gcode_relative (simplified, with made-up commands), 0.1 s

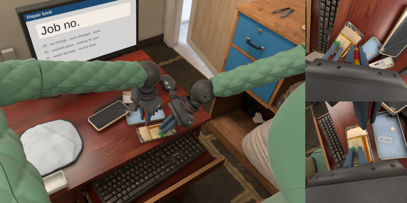R 608 -194 21, 15 66 -74, 97 -22 0, 13. L 660 -146 59, 0 0 -100, 97 25 0, 13. Base. Camera 95 211 824, 58 -40 -71, -53 -85 4

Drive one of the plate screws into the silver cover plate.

T1 G91 G1 X0.0 Y0.0 Z0.0 A0.0 B0.0 C0.0 S13.4
T2 G91 G1 X0.0 Y0.0 Z0.0 A0.0 B0.2 C11.8 S0.0
